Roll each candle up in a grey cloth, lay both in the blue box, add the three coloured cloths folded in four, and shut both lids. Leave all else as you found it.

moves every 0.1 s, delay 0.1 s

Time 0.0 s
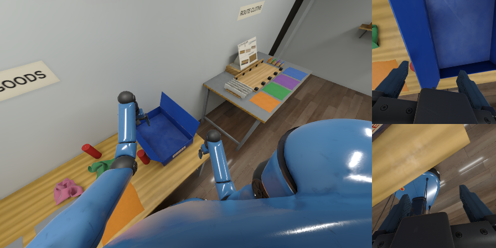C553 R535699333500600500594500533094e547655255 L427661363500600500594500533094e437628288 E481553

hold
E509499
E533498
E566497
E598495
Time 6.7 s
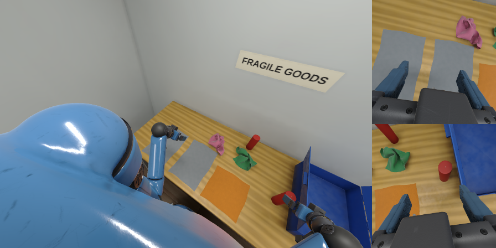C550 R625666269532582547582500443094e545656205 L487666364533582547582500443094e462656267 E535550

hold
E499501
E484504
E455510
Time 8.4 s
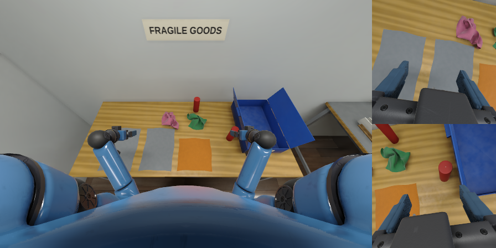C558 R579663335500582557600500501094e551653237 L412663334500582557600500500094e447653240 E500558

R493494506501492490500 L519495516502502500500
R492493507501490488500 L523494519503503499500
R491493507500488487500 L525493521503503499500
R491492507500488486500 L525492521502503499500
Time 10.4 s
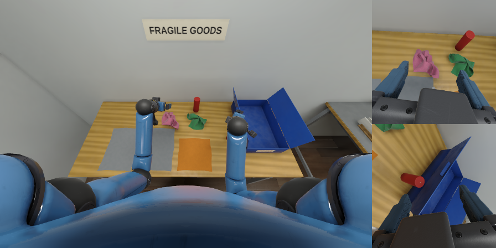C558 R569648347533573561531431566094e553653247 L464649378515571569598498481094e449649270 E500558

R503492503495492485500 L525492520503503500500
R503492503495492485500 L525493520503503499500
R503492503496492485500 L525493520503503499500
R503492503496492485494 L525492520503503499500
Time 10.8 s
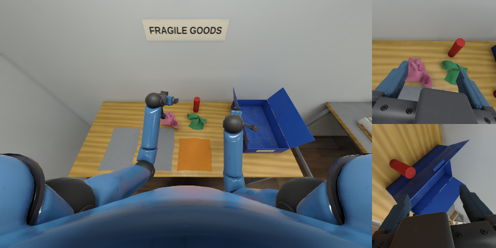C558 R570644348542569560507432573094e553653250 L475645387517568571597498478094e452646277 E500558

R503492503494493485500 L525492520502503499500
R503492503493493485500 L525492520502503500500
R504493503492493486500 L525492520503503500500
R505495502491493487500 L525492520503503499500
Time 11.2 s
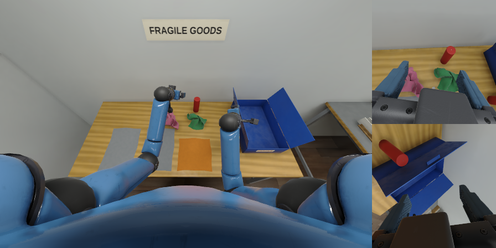C558 R572641350550563559483440578092e552653253 L486642396521566572596499473094e457642286 E500558

R505495502490493488500 L525492520502502499500
R505495502489494488500 L525492520502502499500
R505495502489494488500 L525493520503503500500
R505495502489494488500 L525493520503503500500
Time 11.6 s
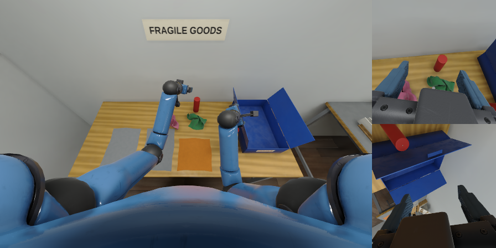C558 R574639351556562555464458583088e551652257 L497639405524563574595499470094e461637293 E500558

R505495502489494488500 L525492520503503499500
R505495502488494488500 L525491520
R505494502488494488500 L525492519502502499500
R505495502489494489500 L524492519503503499500
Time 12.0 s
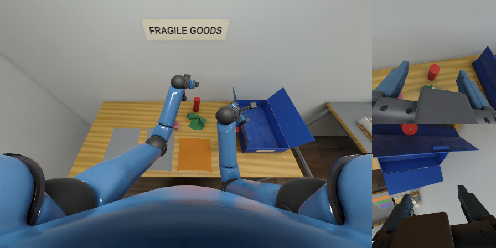C558 R576636352562560550451480585088e551652261 L508636414528560575594499466094e467630300 E500558

R503496501492495491500 L519494515
R502497500494497494500 L513496509501502500500
R501498500497498497500 L506498504501501500500
hold
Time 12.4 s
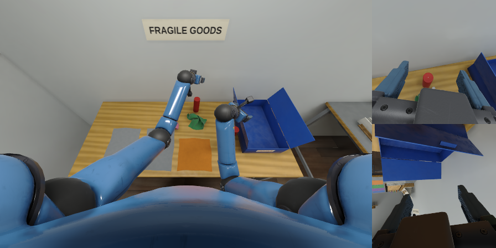C558 R577635352567558547443499582088e550651263 L517634421531558576593500463094e471623305 E500558

hold
hold
L500499500
hold
R501500500
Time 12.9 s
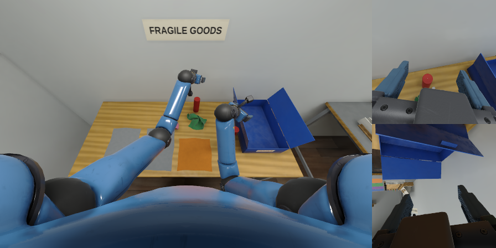C558 R578635352567557547442500582088e550651263 L517633421531557576593500463094e471623306 E500558

hold
hold
hold
R500500499 L500501499
R500503499e500504500 L500504500e500504500
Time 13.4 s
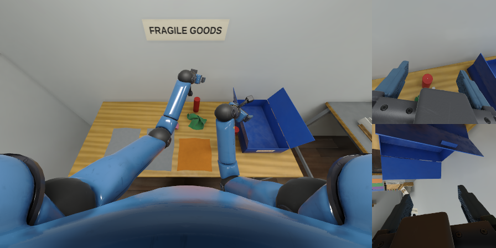C558 R578635352567557547442500582088e550651263 L517633421531557576593500463094e471623306 E500558

R500508500e500508501 L500508500e500509500
R500512500e500513501 L500512500e500513500
R500515500e500516501 L500515500e500516500
R500519500e500519500 L500519500e500519500
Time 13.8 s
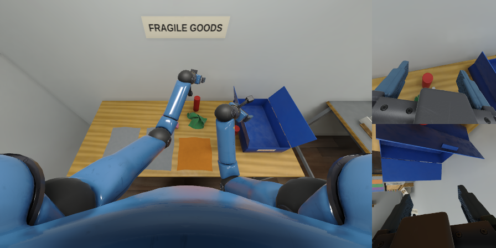C558 R578635352567557547442500582088e550650263 L517634421531557576593500463094e471622306 E500558

R500523500e500521498 L500523500e500521499
R500526500e501521496 L500526499e499522499
R500523500e500520498 L500523499e500521499
R500519500e500520500 L500519500e500520500
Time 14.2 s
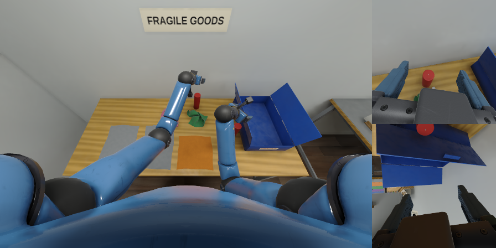C558 R578637352567557547442500582088e550650262 L517635421531557576593500463094e471623305 E500558

R500519499e500520501 L500518500e500520500
R500520499e500520500 L500520500e500521500
R500520500e500520500 L500520500e500521500
R500519500e500520501 L500519500e500520500
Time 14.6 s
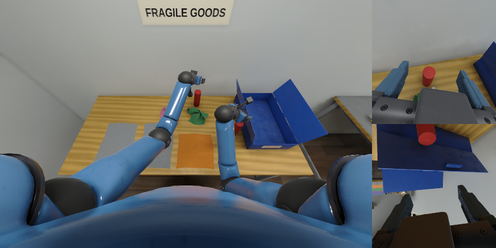C558 R578636352567557547442500582088e550650262 L517635421531557576593500463094e471623305 E500558

R500520500e500520501 L500520500e500521500
R500519500e500521501 L500519499e500521500
R499520500e500521500 L499520499e500521500
R499520499e500520500 L500520500e500520500
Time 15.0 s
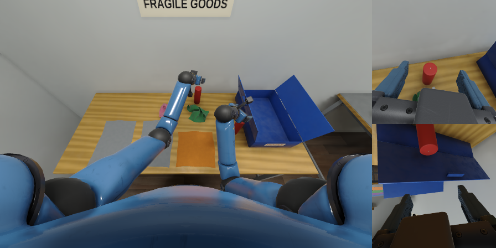C558 R578636352567557547442500582088e550650262 L517635421531557576593500463094e471623305 E500558

R500521499e500520499 L500522500e500520500
R500520500e500520500 L500519500e500520500
R500519500e500520501 L500518500e500520500
R500519500e500520501 L500519500e500520500
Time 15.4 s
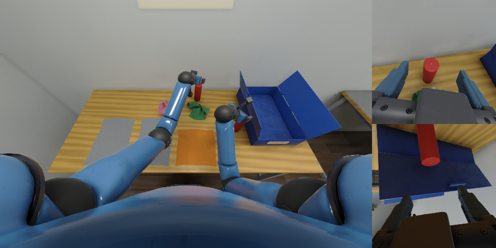C558 R578636352567557547442500582088e550650262 L517635421531557576593500463094e471623305 E500558

R500519500e500520501 L500519500e500520500
R500520500e500520500 L500520499e500521500
R500520500e500520500 L500520499e500521500
R500520499e500520500 L500520500e500521500
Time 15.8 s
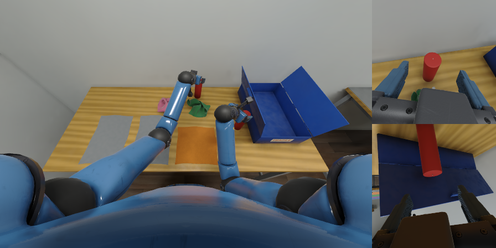C558 R578636352567557547442500582088e550650262 L517635421531557576593500463094e471623305 E500558

R500520499e500521500 L500521500e500521500
R500521500e500521500 L500521500e500521500
R500520500e500521500 L500520500e500521500
R500520500e500521501 L500519500e500521500
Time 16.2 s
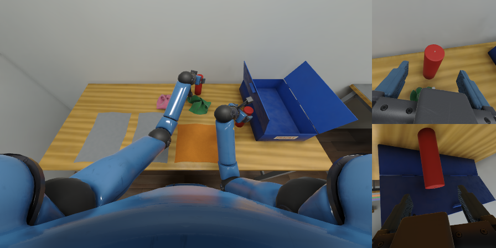C558 R578636352567557547442500582088e550650262 L517635421531557576593500463094e471623305 E500558

R500520500e500521501 L500520499e500521500
R500520500e500520501 L500520500e500521500
R500517499e500520502 L500518500e500520501
R500514499e499519504 L499513500e500519501
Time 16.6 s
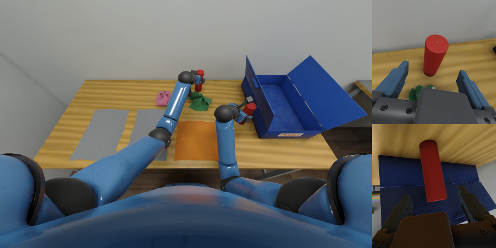C558 R578636352567557547442500582088e550650262 L517635421531557576593500463094e471622305 E500558

R500510500e499513503 L499509500e500513501
R500505500e500506501 L500505500e500506500
hold
hold
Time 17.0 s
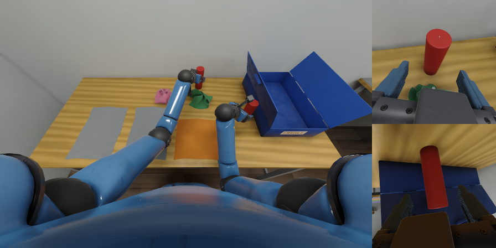C558 R578634352567557547442500582088e550651263 L517633421531557576593500463094e471623306 E500558

L500501499
hold
hold
R504503503500500500492 L502502505500500500486
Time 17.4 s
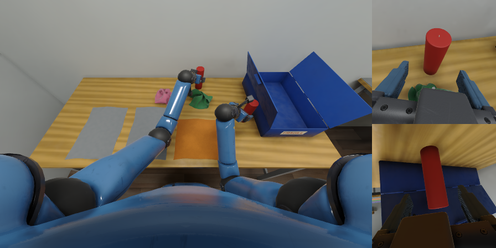C558 R578634352567557547442500582088e550651263 L517633421531557576593500463094e471623306 E500558

R509506506 L504505510
R514509510 L507508516
R517511512 L508512520
R518512513 L509511521
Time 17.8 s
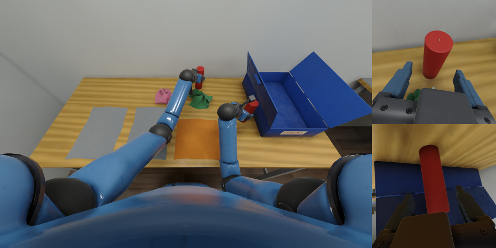C558 R582637356567557547442500582080e551651264 L519636427531557576593500463080e472620309 E500558

R518512513 L508511521
R518511513 L509511521
R517510512 L508511520
R514508509 L507508516
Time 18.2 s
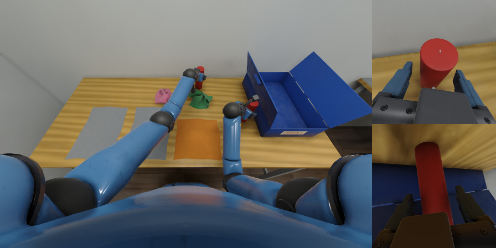C558 R591643361567557547443500582080e553651265 L523641436531557576593500463080e475608316 E500558

R510506506 L504505510
R505503503 L502502504
hold
hold
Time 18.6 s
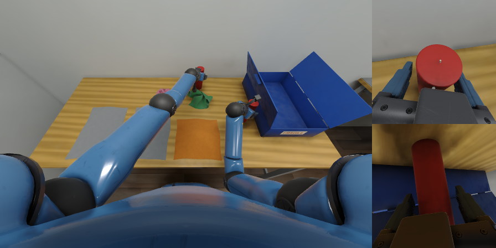C558 R594645364567557547442500582080e554651266 L525643440531557576593500463080e478590323 E500558

hold
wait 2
R500500500500500500494 L500500500500500500494
Le500502498
R500499500500500500494 L500499500500500500494e499504498
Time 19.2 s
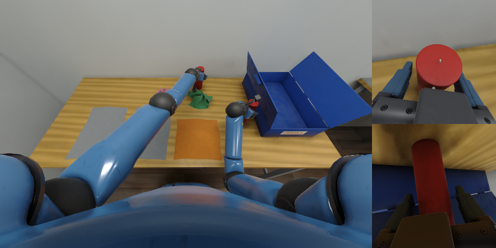C558 R594645364567557547442500582080e554651266 L525644440531557576593500463080e478589324 E500558

Le500502498
R500500500500500500494 L500499500500500500494
hold
L500500499500500500494
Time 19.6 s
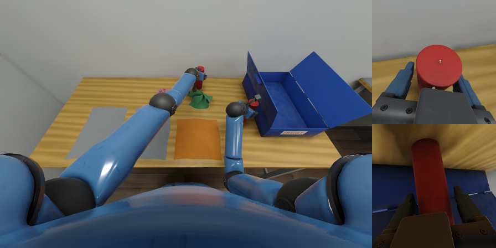C558 R594645364567557547442500582074e554650266 L525643440531557576593500463074e478589323 E500558

L500500499500500500494e500502499
L499500500500500500494e500498501
R500499499500500500494 L500498500500500500494e500498501
L500501499500500500494
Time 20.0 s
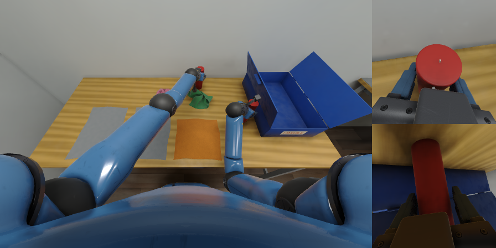C558 R594645364567557547442500582068e554651266 L525643440531557576593500463062e478590323 E500558

R500500500500500500494 L500500500500500500494
Le500498499
R500500500500500500494 L500500500500500500494
hold
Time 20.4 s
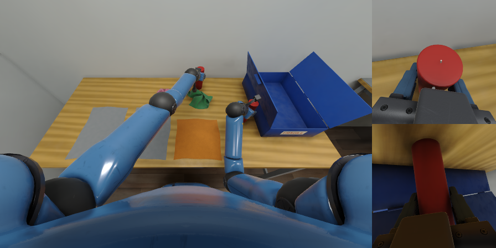C558 R594645364567557547442500582058e554651267 L525643440531557576593500463058e478589324 E500558

R500500500500500500494
hold
hold
hold
R499495500 L500495500
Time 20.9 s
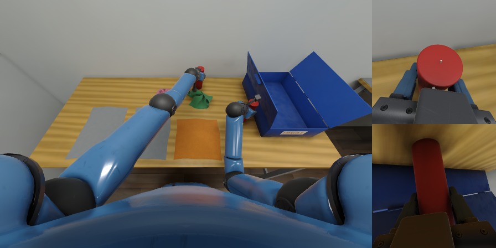C558 R594645364567557547442500582057e554651266 L525643440531557576593500463057e478590323 E500558

R497490500 L500489498
R492485498 L499482495
R487483495 L497479492501500500500
R484483493 L495478489
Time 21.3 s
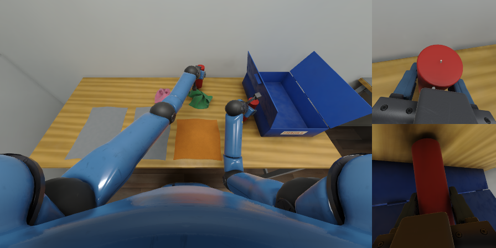C558 R592641363567558547442500582057e553650267 L524639438530558576593500463057e477598320 E500558

R482485492 L494480486
R481488492 L494483485
R482490492 L494484486
R485492493 L496487488
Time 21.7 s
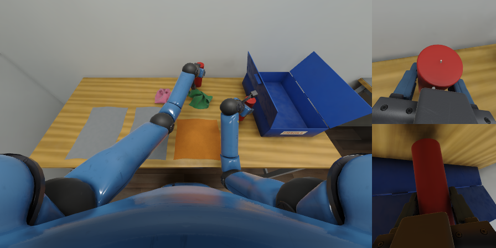C558 R584635360567557547442500582057e551650269 L522631433530558576593500463057e475609315 E500558

R490494495 L497490491
R495496498
hold
hold
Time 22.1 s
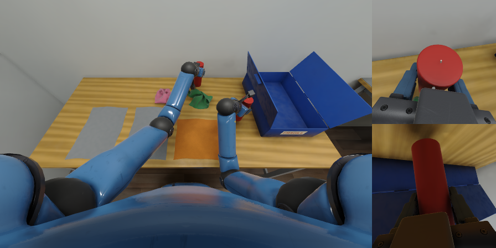C558 R580633359567557547442500582057e550650269 L521629430530557576593500463057e474613313 E500558

R500499499
hold
hold
R499498498 L500497498
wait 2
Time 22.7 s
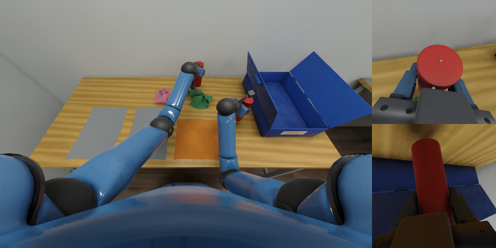C558 R580633359567557547442500582057e550650269 L521628430530557576593500463057e474613313 E500558

L500498499
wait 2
R500497499 L500496499
R500493499e500494501 L500493499e500494500
R499488499e500488500 L500487499e500488500
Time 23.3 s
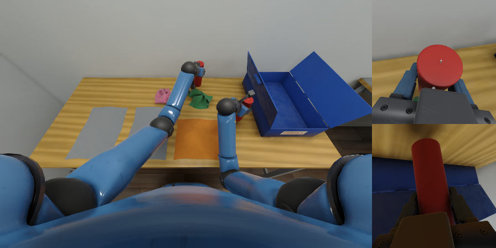C558 R580633359567558547442500582057e550650269 L521628430530557576593500463057e474613313 E500558

R499483499e500483500 L499482499e500483500
R500478498e500480501 L499478498e500481500
R500474498e499478503 L499474499e500478501
R499473499e499478504 L500473499e500478501
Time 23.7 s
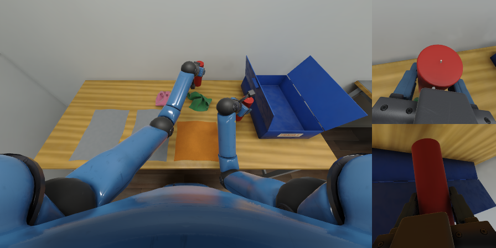C558 R580633358567558547442500582057e550651269 L521628430530557576593500463057e474614313 E500558

R499476500e499479503 L500476499e500479500
R500478499e500479501 L500478499e500480500
R500479499e500480500 L500478499e500480500
R500478499e500480501 L500478499e500480500
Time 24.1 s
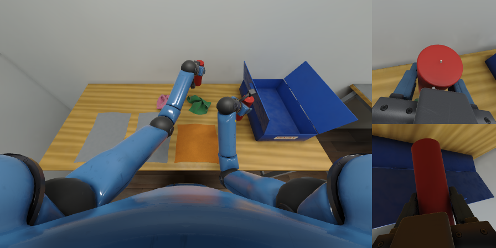C558 R580632358567558547442500582057e550650270 L521627430530557576593500463057e474614313 E500558

R500479499e500480501 L500479499e500480500
R499479499e500480501 L499478499e500480500
R499480499e500480500 L499479499e500481500
R500480499e500480500 L499480499e500481500
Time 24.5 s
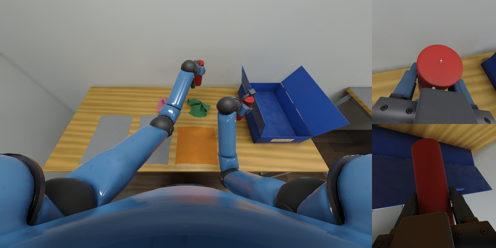C558 R580632359567558547442500582057e550650270 L521626430530557576593500463057e474613313 E500558

R500480499e500480500 L500480498e500481500
R499479499e500480500 L500478498e500480500
R499479499e500480500 L500479499e500480500
R500478498e500480501 L500478499e500480500
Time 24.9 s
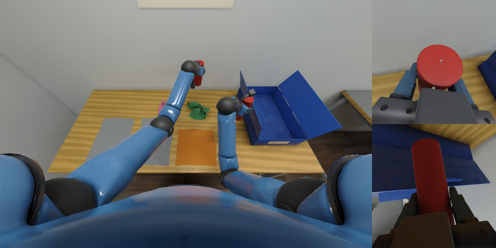C558 R580632359567558547442500582057e550650270 L521627430530557576593500463057e474614313 E500558

R500478498e500480501 L499478499e500480500
R500478499e500479501 L500478499e500480500
R499479499e500479500 L500479499e500480500
R499481499e500480499 L500480499e500480500
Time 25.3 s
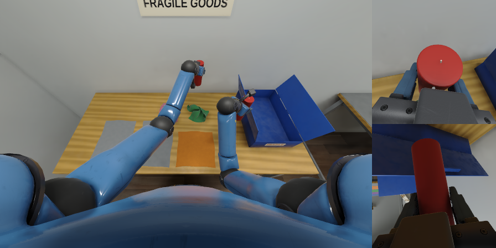C558 R580632359567558547442500582057e550650270 L521627430530557576593500463057e474614313 E500558

R500484499e500481497 L499484498e499482499
R500489499e500486497 L499489498e499488499
hold
hold
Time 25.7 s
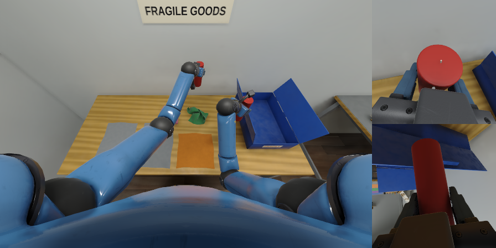C558 R580634359567557547442500582057e550650269 L521628430530557576593500463057e474613313 E500558

hold
hold
L500497499
hold
B500504500
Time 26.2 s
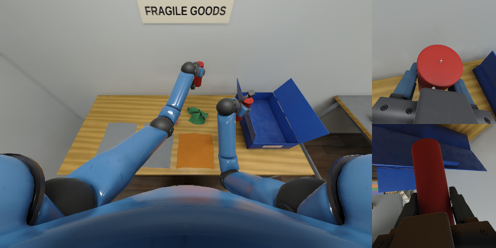C558 R580634359567558547442500582057e550650269 L521628430530557576593500463057e474613312 E500558

B500513500
B500523500
B501533501
B501541501
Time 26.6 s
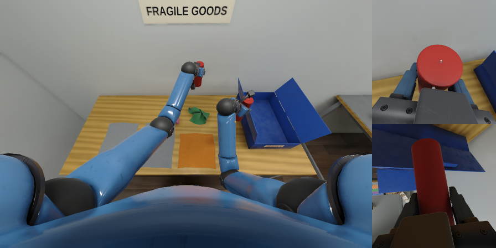C558 R579634359566558547442500582057e548650269 L520628430530558576593501463057e472613313 E500558

B500548501
B500554501
B500559501
B501561501
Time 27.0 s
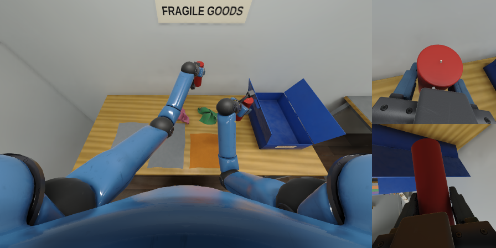C558 R580634359567558547442500582057e550650269 L521628430530557576593500463057e474613312 E500558

B501563501
B501563501
B500563501
B500560501
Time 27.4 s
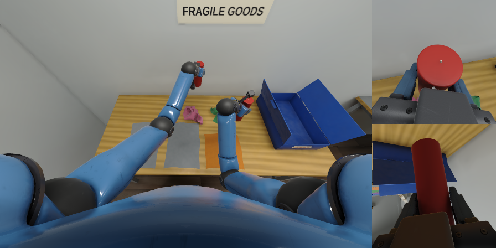C558 R580633359567558547442500582057e550650269 L521628430530557576593500463057e474613313 E500558

B501557501
B501551501
B500545501
B500537501
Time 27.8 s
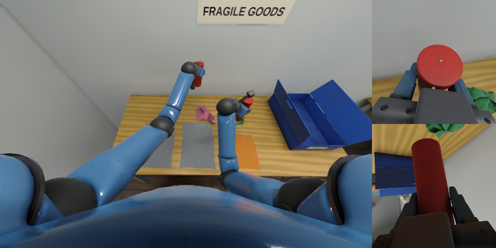C558 R580633359567557547442500582057e551650269 L521628430531557576593500463057e475613313 E500558

B500529501
B500519500
B500510500
hold
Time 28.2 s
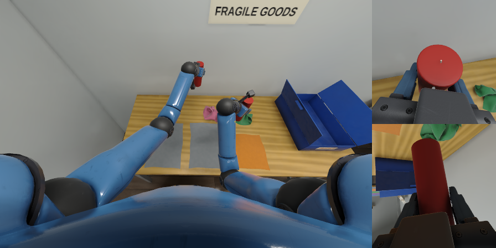C558 R581633359567557547442500582057e551650269 L521628430531557576593500463057e475613313 E500558

hold
hold
hold
hold
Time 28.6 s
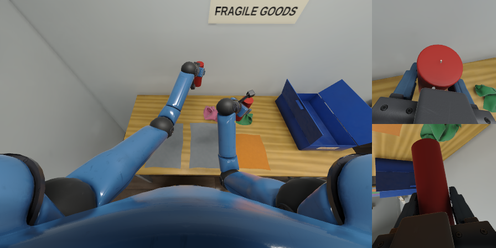C558 R580634359567558547442500582057e549650269 L521628430530557576593500463057e473613313 E500558

hold
R497502497500501502500 L495503492499501502500 B500500500
R496508496499501504500 L492509484498503504500
R495513494498502507500 L488514477496504506500
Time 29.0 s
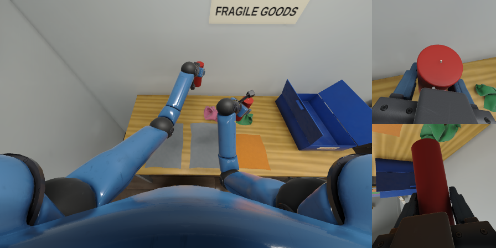C558 R580634358566558547443499582057e550650269 L520629429530558575593501462057e474614312 E500558

R493515493497503509500 L484517473495505507500
R491516493497503509500 L481519471495506508500
R490516493497503508500 L480520470495506508500
R491516493497503509500 L480520470495505508500
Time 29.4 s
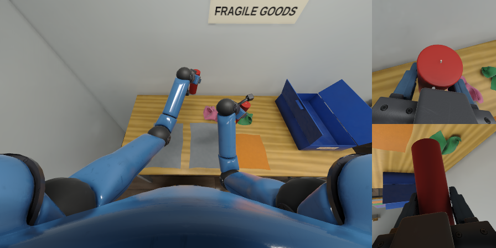C558 R577641356560568542446496584057e550650268 L513637418529566569589508455057e469623306 E500558

R491516493498503509500 L481520470494505508500
R492516493498503509500 L482520470494506509500
R492516493497503509500 L482520470495506509500
R492516493497503509500 L481520470495505508500
